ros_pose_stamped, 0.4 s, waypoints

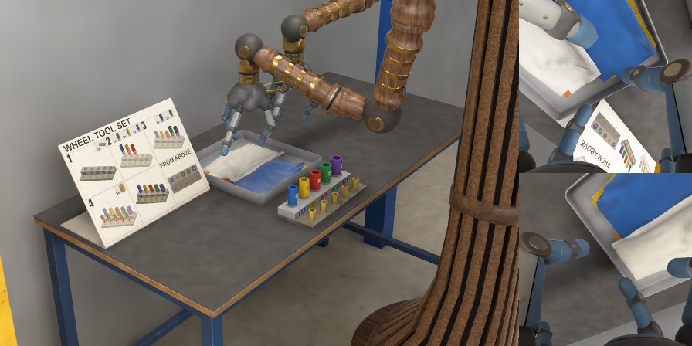R 571 81 166, 1 0 -100, 98 20 1, 63, tips 0 -42 179, 146 0 157, 0 40 179, -146 0 157. L 571 302 166, 3 0 -100, -98 -21 -3, 62, tips 0 42 179, 146 0 157, 0 -40 179, -146 0 157. Base. Camera -775 1910 1166, 55 -69 -47, -78 -63 0
right_pose: {position: {x: 0.5711, y: 0.0805, z: 0.1659}, orientation: {x: 0.632, y: 0.775, z: 0.003, w: 0.001}}
right_gripper: {position: 0.0628}
right_thumb: {thumb_x: 0.0000, thumb_y: -0.0420, thumb_z: 0.1790}
right_index: {index_x: 0.1461, index_y: 0.0000, index_z: 0.1574}
right_middle: {middle_x: 0.0001, middle_y: 0.0404, middle_z: 0.1788}
right_ring: {ring_x: -0.1462, ring_y: 0.0001, ring_z: 0.1572}
left_pose: {position: {x: 0.5708, y: 0.3019, z: 0.1658}, orientation: {x: -0.777, y: 0.629, z: -0.011, w: 0.008}}
left_gripper: {position: 0.0623}
left_thumb: {thumb_x: 0.0000, thumb_y: 0.0416, thumb_z: 0.1790}
left_index: {index_x: 0.1463, index_y: -0.0002, index_z: 0.1573}
left_middle: {middle_x: 0.0003, middle_y: -0.0403, middle_z: 0.1786}
left_ring: {ring_x: -0.1458, ring_y: -0.0001, ring_z: 0.1573}
base: {forward: 0.0000, left: 0.0000, turn_left: 0.000}

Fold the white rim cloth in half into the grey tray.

right_pose: {position: {x: 0.5508, y: 0.0505, z: 0.1890}, orientation: {x: 0.632, y: 0.775, z: 0.001, w: 0.001}}
right_gripper: {position: 0.0993}
right_thumb: {thumb_x: 0.0000, thumb_y: -0.0590, thumb_z: 0.1790}
right_index: {index_x: 0.1461, index_y: 0.0000, index_z: 0.1570}
right_middle: {middle_x: 0.0001, middle_y: 0.0594, middle_z: 0.1788}
right_ring: {ring_x: -0.1455, ring_y: 0.0001, ring_z: 0.1575}
left_pose: {position: {x: 0.5484, y: 0.3154, z: 0.1903}, orientation: {x: -0.777, y: 0.629, z: -0.031, w: 0.021}}
left_gripper: {position: 0.1006}
left_thumb: {thumb_x: 0.0000, thumb_y: 0.0601, thumb_z: 0.1790}
left_index: {index_x: 0.1462, index_y: -0.0002, index_z: 0.1574}
left_middle: {middle_x: 0.0003, middle_y: -0.0602, middle_z: 0.1792}
left_ring: {ring_x: -0.1461, ring_y: -0.0001, ring_z: 0.1570}
